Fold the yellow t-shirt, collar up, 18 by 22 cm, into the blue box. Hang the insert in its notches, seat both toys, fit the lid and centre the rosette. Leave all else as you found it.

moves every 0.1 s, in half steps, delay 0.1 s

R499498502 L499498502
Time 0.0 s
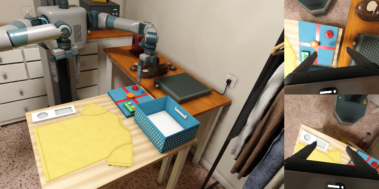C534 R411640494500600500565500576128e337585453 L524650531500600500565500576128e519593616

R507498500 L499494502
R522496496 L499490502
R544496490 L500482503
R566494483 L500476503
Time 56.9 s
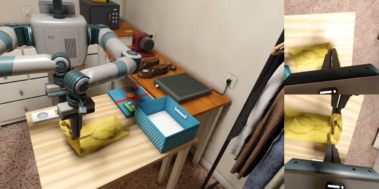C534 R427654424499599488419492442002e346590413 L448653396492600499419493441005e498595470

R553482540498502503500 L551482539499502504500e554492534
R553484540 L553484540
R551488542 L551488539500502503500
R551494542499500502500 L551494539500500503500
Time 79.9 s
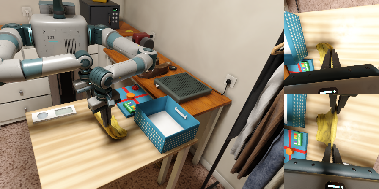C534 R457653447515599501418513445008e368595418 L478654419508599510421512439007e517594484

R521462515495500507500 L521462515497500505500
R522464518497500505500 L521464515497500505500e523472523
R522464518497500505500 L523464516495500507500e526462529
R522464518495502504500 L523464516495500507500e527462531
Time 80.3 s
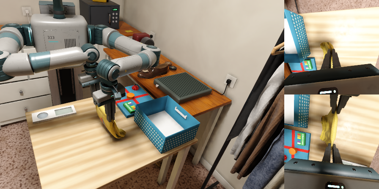C534 R461647450511599499417508444008e375589421 L482647421504600509421509439007e521591488

R522466518494500505500 L522464518495500507500
R522466518494500505500 L521466515497500505500
R520468517495500507500 L521466515497500505500
R517470514 L518468513497500505500
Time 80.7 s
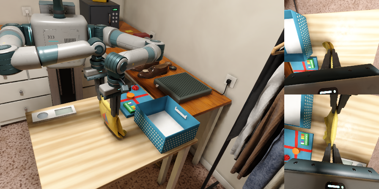C534 R465642453508600496417504444008e382584424 L486642424501600506421504439007e526585494

R513470512497500505500 L515468513497500505500
R510470510 L512470511
R507470510 L510472510499498502500
R507470507 L509472509499498502500
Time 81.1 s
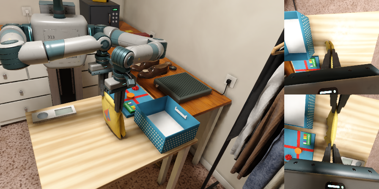C534 R468637455505600494417501444008e387580427 L489637426498600504421501439007e529583497

R507472507 L509472509
R505474506500498500500 L507474507
R505476506 L507476507
R504478505 L505478506500498500500
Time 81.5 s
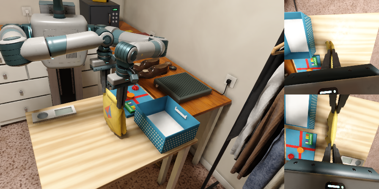C534 R470632456505600494417500444008e389577429 L491632427497600503421500438007e530582499

R502480504 L504478505
R500482503 L502480504
R500484503500498500500 L500482503
R499486502 L500486503
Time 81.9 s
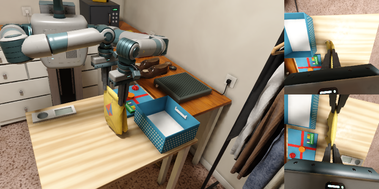C534 R471629456505600494417500444008e390575430 L492629428497600503422500438007e531580500

R498488503 L499488502
R498490503 L499490502e499490502
R498490503 Le497482500
L498494503
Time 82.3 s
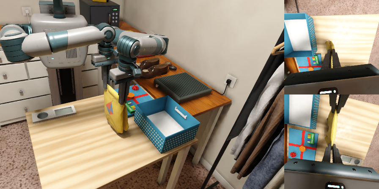C534 R471627456505600494418500443008e390574431 L493627428497600503422500438007e530579500

L496494502500498500500
hold
L497498500
hold
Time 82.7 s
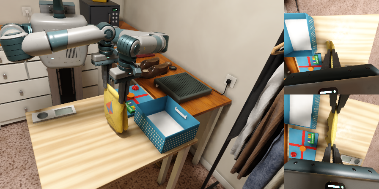C534 R471626457505600494418500443008e390573431 L493627428497600503422500437007e530577501

hold
hold
R496498502
R494498501 L494498501
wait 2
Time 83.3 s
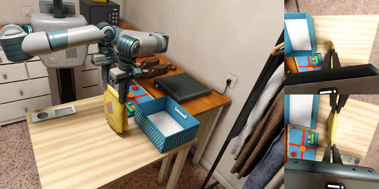C534 R471627456505600494418500443008e390573431 L492627428497600503422500437007e530577501

hold
hold
hold
hold
R496498499500498500500 L499496502498498499500
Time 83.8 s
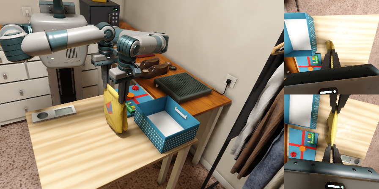C534 R471627456505600494418500443008e390573430 L492627428497600503422500437007e530577500

R494498498499494502500 L502496501498496499500
R492496494497492500500 L503496500497492500500
R493496493497490500500 L503496500499490502500
R491496489497490500500 L504496498498488503500
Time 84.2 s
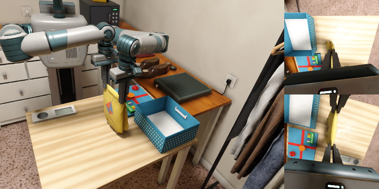C534 R471627456504600493419500441008e389573430 L493627428497600503424500436007e531577501

R492498487499488502500 L506496499499486502500
R489498485498484503500 L506498499496486502500
R490496483498482503500 L506496499496484502500
R488496482496480502500 L507496497496482502500
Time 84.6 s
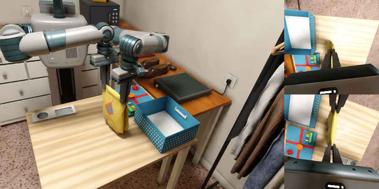C534 R470626454504600493423499436008e388573430 L494626427496600502428498431007e531577502

R490496480496480502500 L508496499496478502500
R489496477496478502500 L510496497496476502500
R489496475496476502500 L510496497496476502500
R489496475495474504500 L510496497496474502500
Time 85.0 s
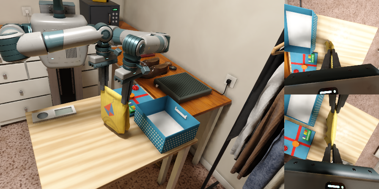C534 R468626450504600491432496427008e387573429 L496626427494600499438495422007e533578504

R487496474495474504500 L508496499495474504500
R487496474495476504500 L506496499495474504500
R490496473496476502500 L506496499495474504500
R491498471496476502500 L503496500496474502500e504496508
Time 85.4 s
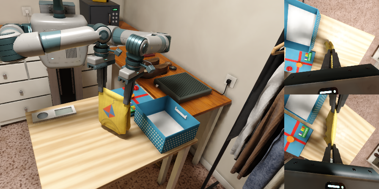C534 R467626445503599489444493417008e385573428 L498626426493600495450492414007e535578506

R491498471496474502500 L504496501496474502500
R491498471495474504500 L502496501496474502500
R491496471496474502500 L502498501496474502500
R494498471494474501500 L502498501494472501500
